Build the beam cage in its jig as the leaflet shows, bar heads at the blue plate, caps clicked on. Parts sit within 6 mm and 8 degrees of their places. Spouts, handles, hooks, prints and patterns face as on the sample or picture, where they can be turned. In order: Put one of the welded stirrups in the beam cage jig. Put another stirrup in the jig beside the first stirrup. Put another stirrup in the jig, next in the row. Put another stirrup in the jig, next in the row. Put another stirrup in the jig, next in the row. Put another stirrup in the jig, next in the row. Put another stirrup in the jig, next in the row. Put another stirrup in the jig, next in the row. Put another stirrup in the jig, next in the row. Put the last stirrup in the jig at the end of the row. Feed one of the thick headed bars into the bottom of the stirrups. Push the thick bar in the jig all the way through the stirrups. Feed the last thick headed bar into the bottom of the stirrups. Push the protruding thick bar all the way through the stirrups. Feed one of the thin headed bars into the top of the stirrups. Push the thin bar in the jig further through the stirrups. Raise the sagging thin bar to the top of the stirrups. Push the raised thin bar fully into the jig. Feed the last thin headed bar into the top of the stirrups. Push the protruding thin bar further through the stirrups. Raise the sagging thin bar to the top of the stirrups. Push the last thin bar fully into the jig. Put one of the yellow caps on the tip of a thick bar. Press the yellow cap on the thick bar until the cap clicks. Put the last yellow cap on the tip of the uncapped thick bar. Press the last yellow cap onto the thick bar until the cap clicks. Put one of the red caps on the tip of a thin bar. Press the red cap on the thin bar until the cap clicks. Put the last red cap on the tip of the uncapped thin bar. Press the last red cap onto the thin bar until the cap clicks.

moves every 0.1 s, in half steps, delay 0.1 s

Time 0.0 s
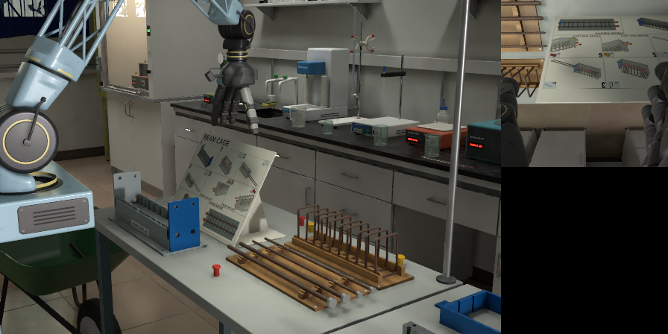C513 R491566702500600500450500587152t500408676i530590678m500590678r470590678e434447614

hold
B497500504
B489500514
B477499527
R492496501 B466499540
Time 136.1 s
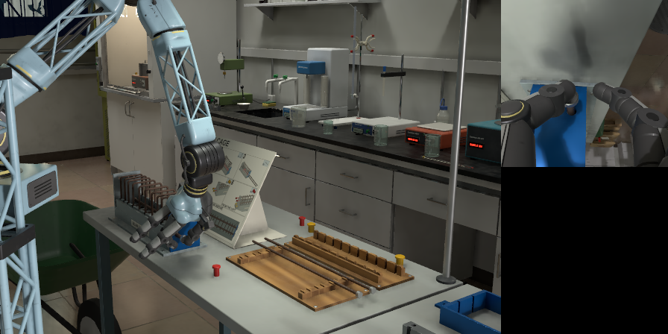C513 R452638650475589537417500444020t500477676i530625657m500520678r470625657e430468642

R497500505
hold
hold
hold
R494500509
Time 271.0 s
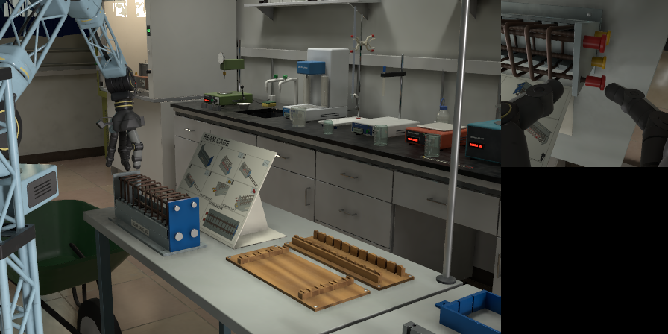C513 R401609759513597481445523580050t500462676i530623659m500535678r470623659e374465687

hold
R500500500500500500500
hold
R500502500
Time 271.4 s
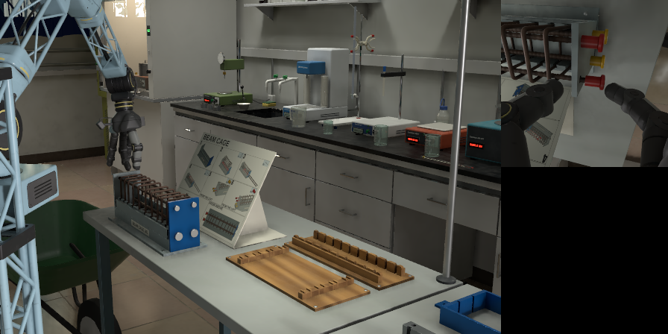C513 R401609759512597481446522581050t500462676i530623659m500535678r470623659e374464687

R500514500
R498526500
R498528500
R498524500
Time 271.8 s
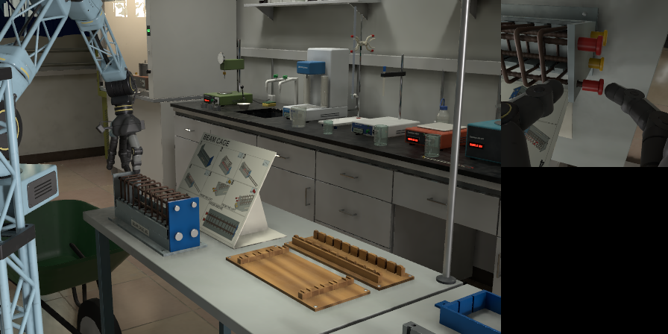C513 R401613759512597481446522581050t500462676i530623659m500535678r470623659e374466688

R500520500
R498516500
hold
R500514500
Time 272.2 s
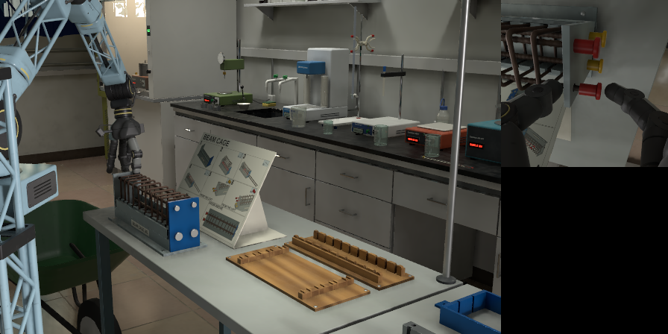C513 R401615759513597481446524581051t500461675i530623659m500535678r470623659e374468690

Rt500502500
hold
Rt500503501m500490501
Rm500487498
Rm500484496
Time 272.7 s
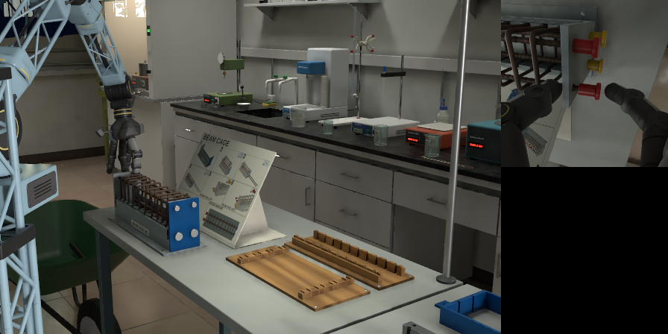C513 R401615759514597480446524581050t500460675i530623659m500534678r470623659e373468691

Rm500485495
Rm500485495
Rm500485494
Rm500485494
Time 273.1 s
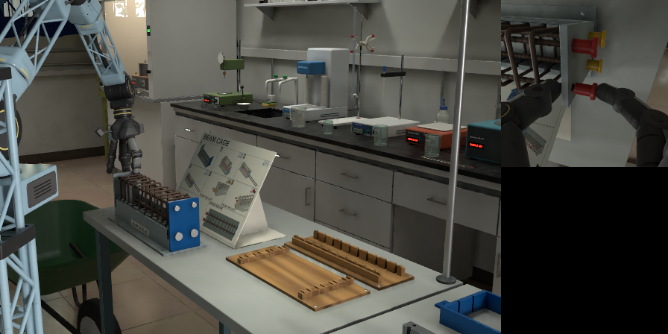C513 R401615759514597480446524581040t500459676i530623659m500523676r470623659e373468691

hold
Rt500505500m500487495
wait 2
Rt500503500i500502498m500493498r500501499
R503512493503500506500t500499500i500501500m500499500r500501500
Rm500501500
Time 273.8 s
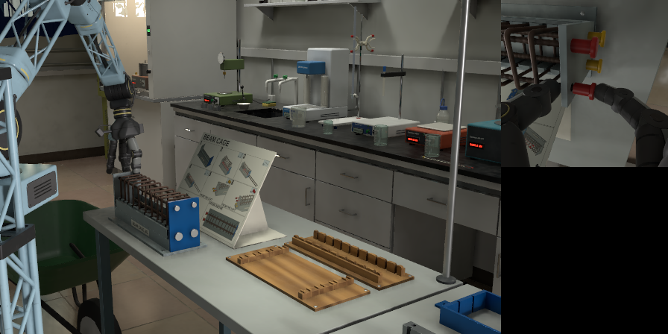C513 R400615759514597480446525581040t500459676i530622659m500521676r470622659e373469691

Rt500499500
R503504495t500498500i500500501m500501499
R503494495504500501500t500497501i500498502m500501500
R502474498t500495501i500498502m500503500r500500501
